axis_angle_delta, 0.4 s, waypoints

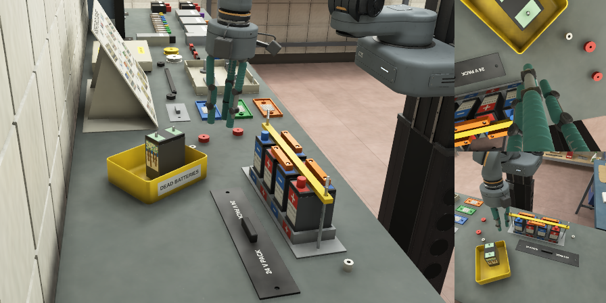R 563 186 137, 8 0 -100, 54 -84 4, 32. Camera 779 1178 561, -20 -87 -45, -98 21 4

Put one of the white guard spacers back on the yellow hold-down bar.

position: 3.9 -9.6 -4.2; rotation: -0.03 1.00 0.05 2.7; gripper: 3.2
